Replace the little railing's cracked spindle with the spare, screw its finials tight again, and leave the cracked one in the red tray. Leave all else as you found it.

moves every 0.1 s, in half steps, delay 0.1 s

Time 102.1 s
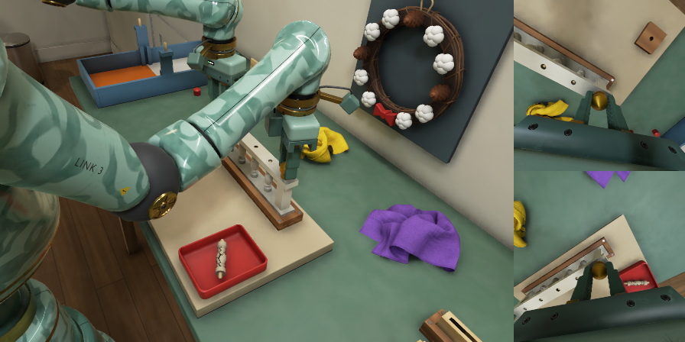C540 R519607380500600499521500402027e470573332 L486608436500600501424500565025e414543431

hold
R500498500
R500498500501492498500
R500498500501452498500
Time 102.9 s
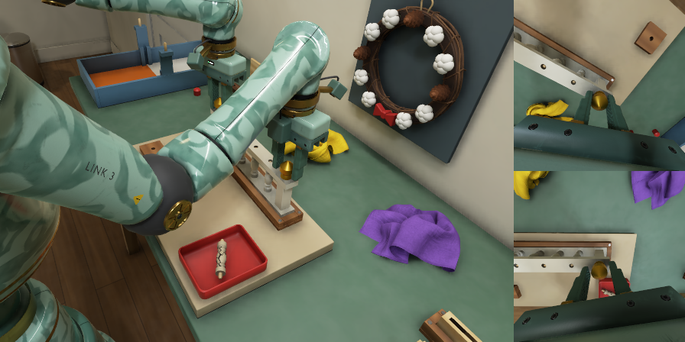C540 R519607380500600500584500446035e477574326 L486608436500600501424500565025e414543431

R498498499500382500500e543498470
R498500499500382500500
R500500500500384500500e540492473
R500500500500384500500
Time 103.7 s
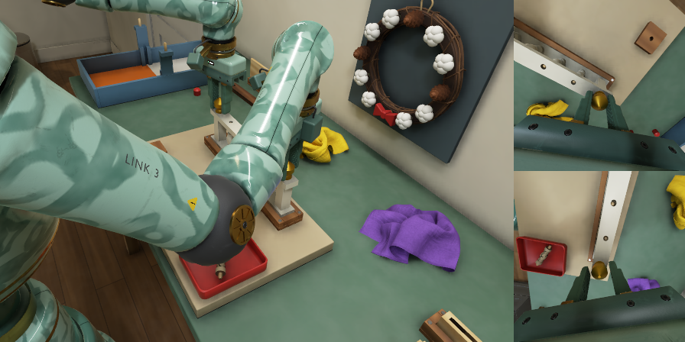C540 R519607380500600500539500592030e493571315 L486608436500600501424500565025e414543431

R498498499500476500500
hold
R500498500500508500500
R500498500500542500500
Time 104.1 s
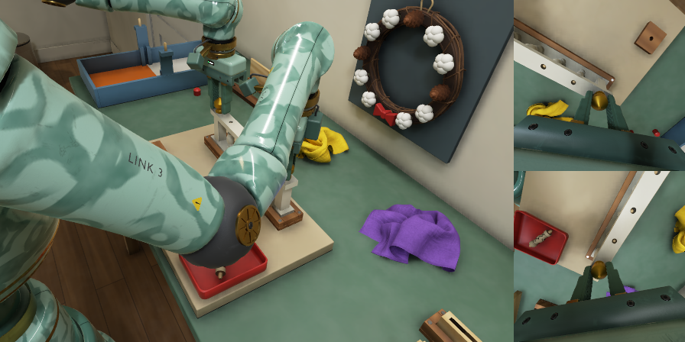C540 R519607380500600500531500595025e493570315 L486608436500600500424500565025e414543431

R499498502500570500500
R497498501500552500500
hold
R499498502500504500500
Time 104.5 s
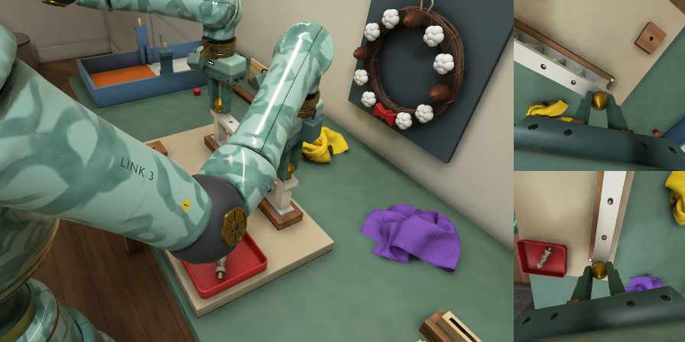C540 R519607380500600499561501579025e489572317 L486608436500600501424500565025e414543431

hold
R499498502500506500500
R499498502501536498500
R499498502501564498500
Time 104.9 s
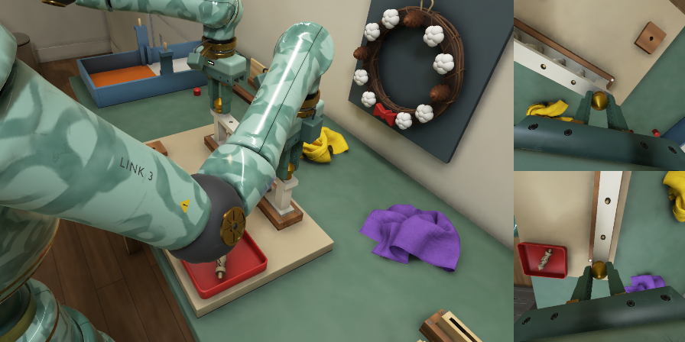C540 R519607380500600499570500571025e488572318 L486608436500600501424500565025e414543431

R497498501500548500500
R497498501502518501500
hold
hold
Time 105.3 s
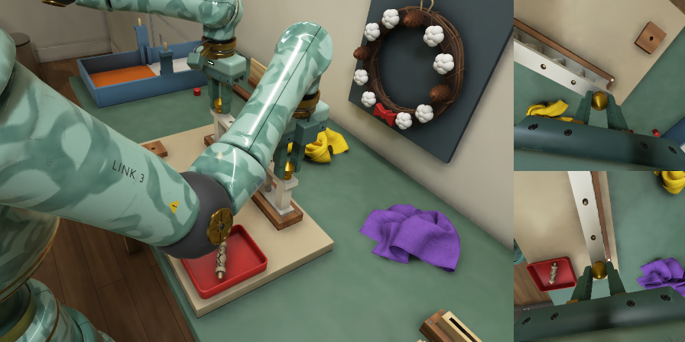C540 R519607380500600499584501555025e486573319 L486608436500600501424500565025e414543431

R499498502501538498500e491502506
R499498502501568498500
R499498502503552499500
hold
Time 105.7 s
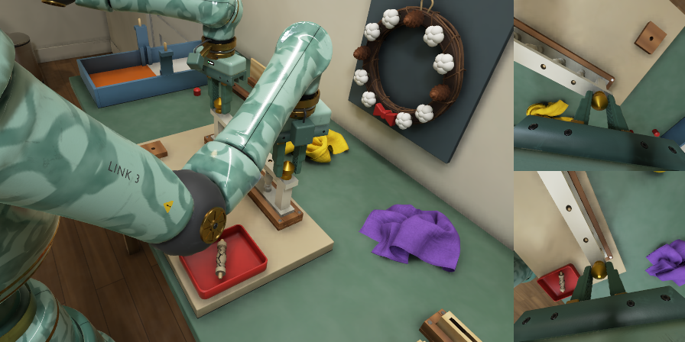C540 R519607380500600499597500526025e483574321 L486608436501600501424500565025e414543431

hold
R499496502500536500500
R499496502501568498500
R499498502501550498500
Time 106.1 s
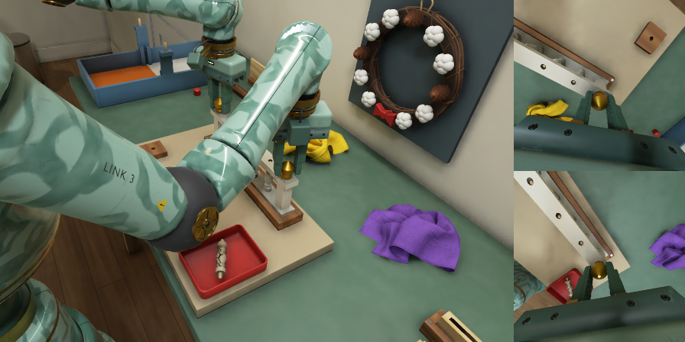C540 R519607380500600499600500507025e482574322 L486608436500600500424500565025e414543431

R499498502501518498500
L498500499
hold
R500498500501506498500e502500497
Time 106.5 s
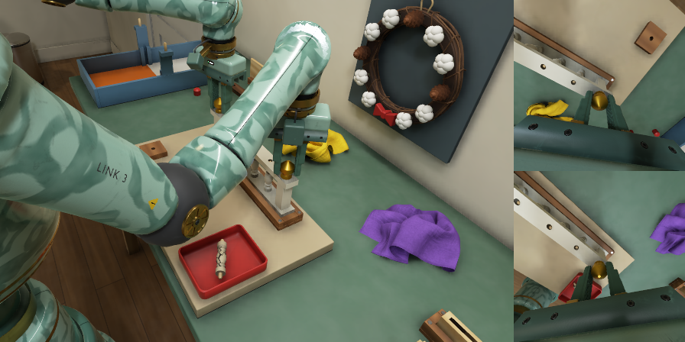C540 R519607380500600499600500492025e479574324 L486608436501600501424500565025e414543432

R500498500501538498500e491502506
R500498500501564498500
R499498502501548498500
hold
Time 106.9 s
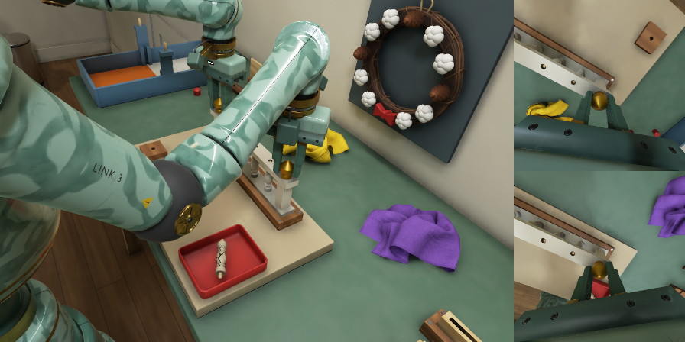C540 R519607380500600499592500462025e476574326 L486608436501600501424500565025e414543432

R500498500501504498500
hold
R502498501500506500500
R502498501501536498500
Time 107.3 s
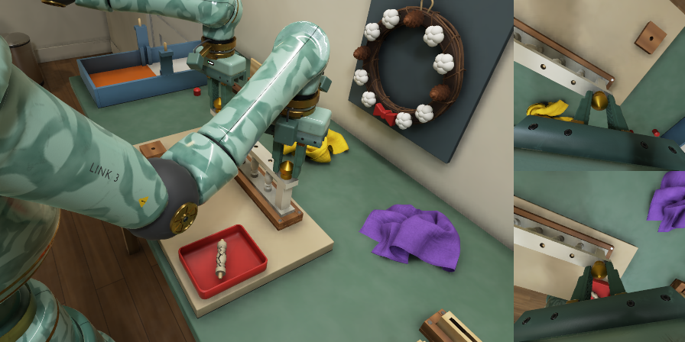C540 R519607380500600499591500459025e476574327 L486608436501600501424500565025e414543432

R502498501501564498500e479498515
R500498500501548498500
R500498500501518498500
hold
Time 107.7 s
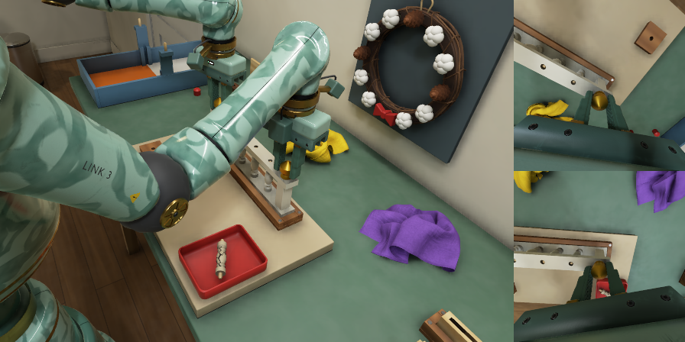C540 R519607380500600499574500433025e473574329 L486608436501600501424500565025e414543431

hold
R502496501501538498500
R502496501501568498500
R502496501501550498500e488496511
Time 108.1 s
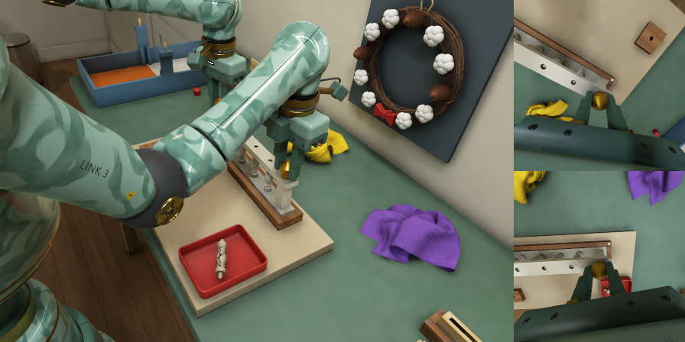C540 R519607380500600499555500417025e470573331 L486608436500600501424500565025e414543431

hold
hold
hold
R502496501501538498500e496500502
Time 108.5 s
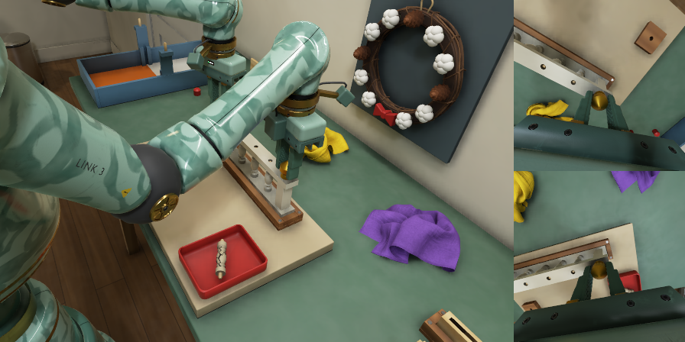C540 R519607380500600499548500412025e470573331 L486608436500600501424500565025e414543431

R502496501501568498500e499500502
R502496501501550498500
hold
R502496501501504498500
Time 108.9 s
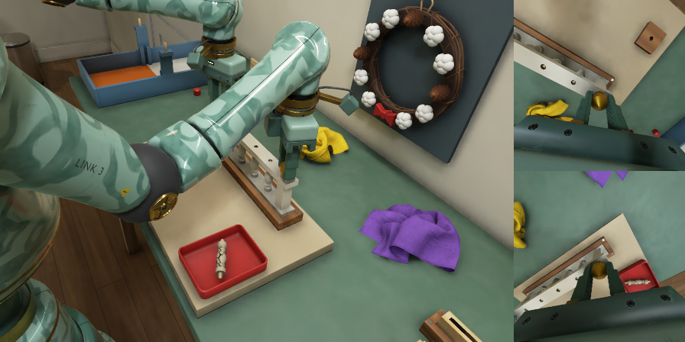C540 R519607380500600499518499402025e470573332 L486608436500600501424500565025e414543431

hold
hold
R500500500500500500500
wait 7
R500500500500500500510
hold
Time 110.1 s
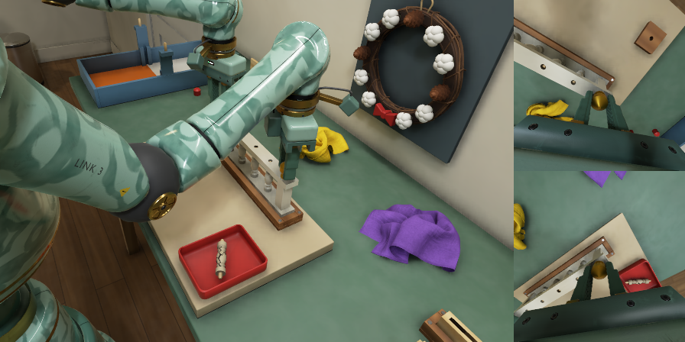C540 R519607380499600499517500401025e470573332 L486608436500600501424500565025e414543431

hold
R498498499
hold
R500498500501468498500
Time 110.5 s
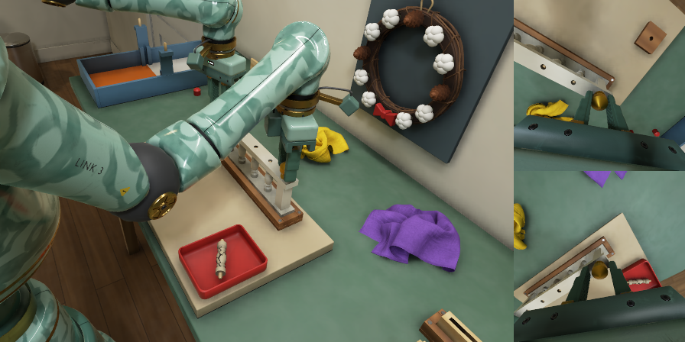C540 R519607380499600499517500401035e470573332 L486608436500600501424500565025e414543432

R500498500501420498500e522506481
R501496498500392500500
R499498497497384501500e541504469
R498500499498382499500
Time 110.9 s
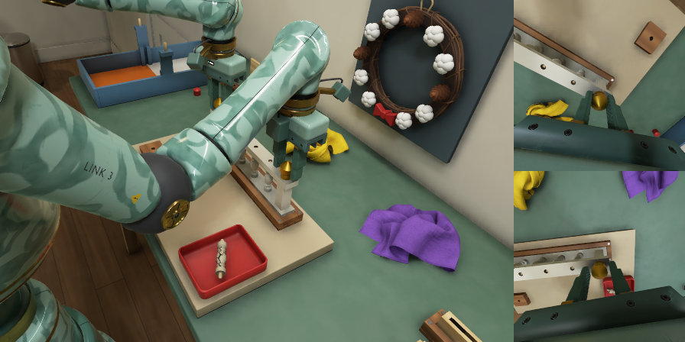C540 R519607380500600499577499437035e476574327 L486608436500600501424500565025e414543432

R498500499500382500500e542498467
R501498498499382502500
R499500497499380502500
R498500499499380502500e541492472
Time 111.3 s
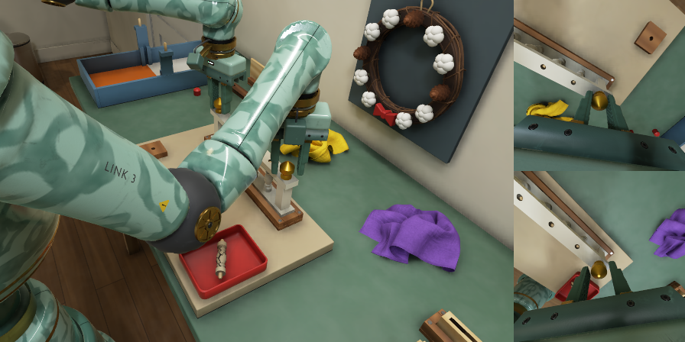C540 R519607380500600499600500509035e483573322 L486608436500600501424500565025e414543431

R498498499500382500500
R499498497500384500500
R501498498499384502479
R500498500499412502500
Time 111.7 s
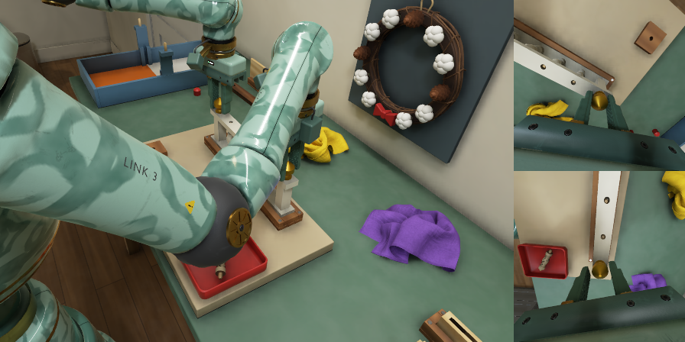C540 R519607380500600499546500589025e492571315 L486608436500600501424500566025e414543432

R498500499502460501500
hold
hold
R498500499500528500500
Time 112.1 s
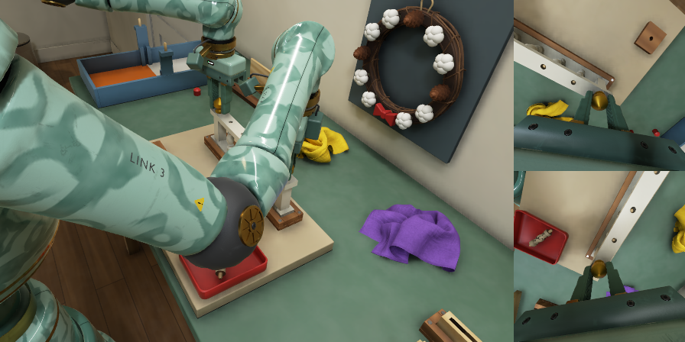C540 R519607380500600500529500596025e494570315 L485608436501600501424500566025e414543432

R500500500500566500500
R500500500500564500500
R498500499500532500500
hold
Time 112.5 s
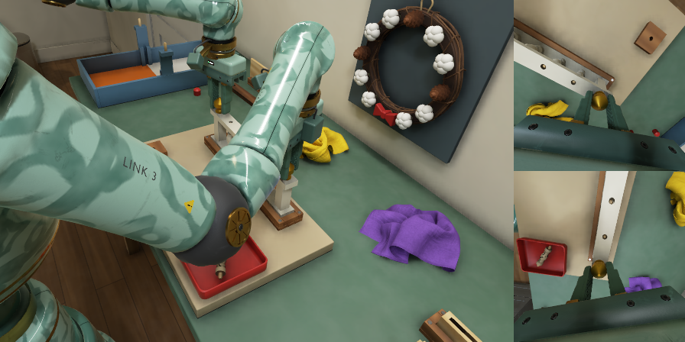C540 R519607380500600500560500580025e490572316 L486608436500600501424500565025e414543431

hold
R500500500500526500500
R499500502500552500500
R499500502501560498500
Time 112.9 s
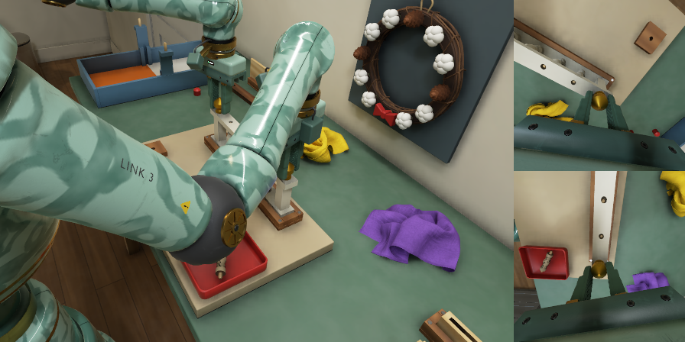C540 R519607379500600499575501566025e488572318 L486608436500600501424500565025e414543431

R499500502501560498500
R499500502501562498500
R499500502501560498500e481504512
R500500500500492500500
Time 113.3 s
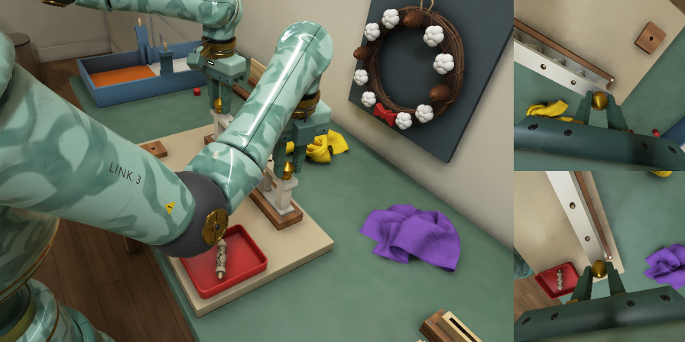C540 R519607379500600499594500533025e485573320 L486608436500600501424500565025e414543432

hold
hold
hold
hold
R500498500500536500500
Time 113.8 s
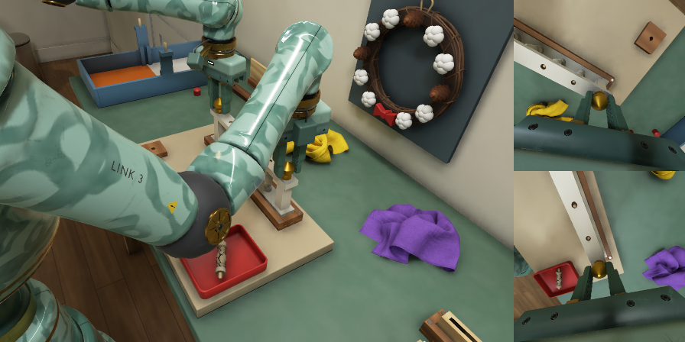C540 R519607379500600499591501541025e485573320 L486608436500600501424500565025e414543431

R500498500500566500500
R500498500501552498500
R500498500501522498500
hold
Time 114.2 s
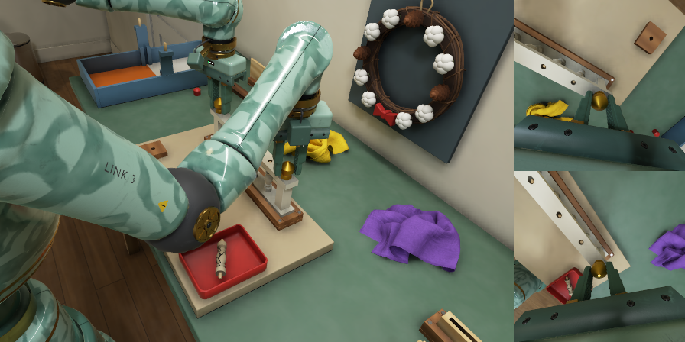C540 R519607379500600499599500513025e482574322 L486608436500600501424500565025e414543431

hold
R500498500500504500524 L498500499500500500524
hold
L500498500
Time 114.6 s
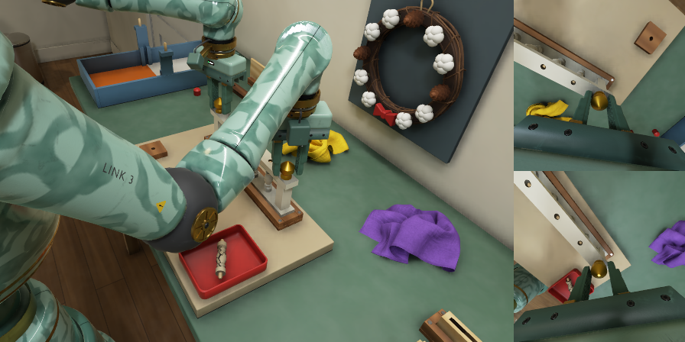C540 R519607379500600499599500511049e482574322 L485608436500600501424500565049e414543431

R498500499
R498492499 L500490500
R498474499 L498474499
R498452496501500498500 L496452500501500498500
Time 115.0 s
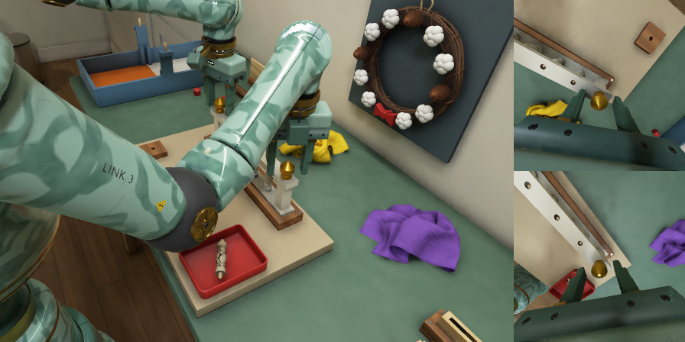C540 R519606379500600499600500510049e483573322 L485607436500600501424500565049e413542432

R493430493504500493500e583470455 L489432498503500495500
R482438479507500488500e581476435 L474434496507500488500
R472464461511500483500e535502433 L458456495512500481500
R466480460514500481500e499522438 L449476494513500480500
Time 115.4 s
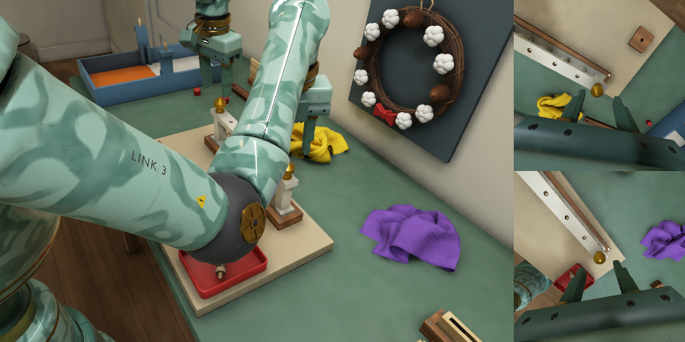C540 R518594378506600502599494509049e495569314 L483595436505600504424501565049e408539438

R469486466512500481500e493520448 L454484495510500480500
R478492474509500486500e496514462 L467490496508500484500
R489496484505500492500e497508475 L482494495505500492500
R494498491503500495500e497504486 L490496496502500497500
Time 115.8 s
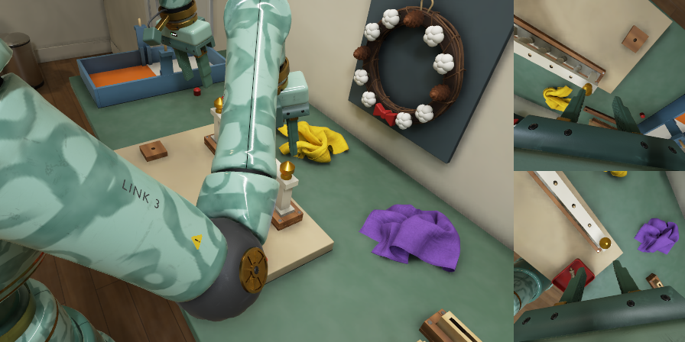C540 R512591370520597512597479508049e494574301 L473591435521597513425507566049e392540446

hold
L498500499500500500500
hold
L500500500
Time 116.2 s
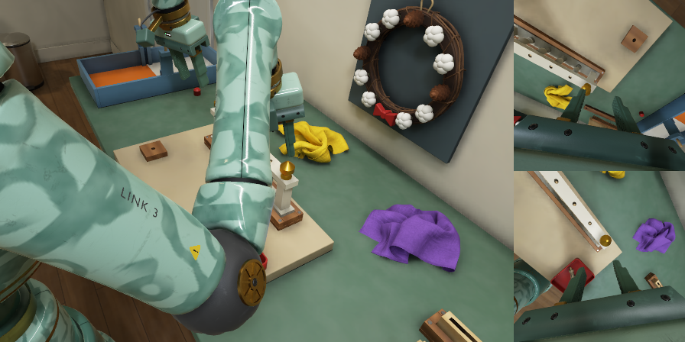C540 R511590369522597513597477508049e494574300 L473591435522597513425508566049e391540446

R500500500
hold
hold
hold
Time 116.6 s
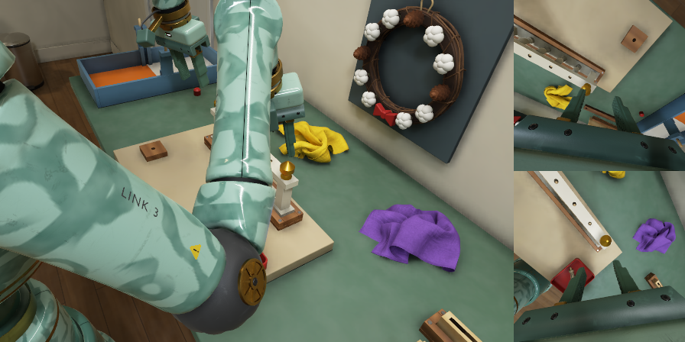C540 R511590370522597513597477508049e494574300 L473591435521597513425507566049e391540446

hold
hold
hold
hold
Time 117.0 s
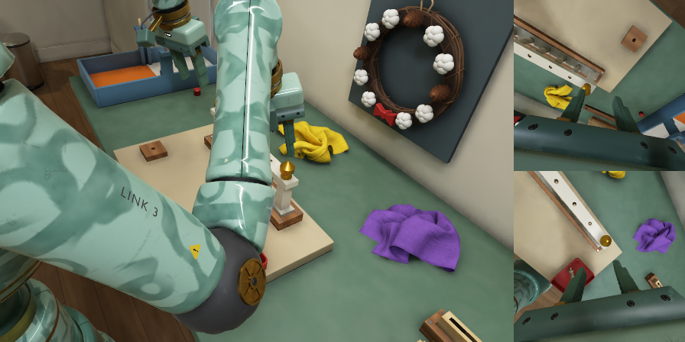C540 R511590370522597513597477508049e494574301 L473591435521597513425507566049e391540446

done
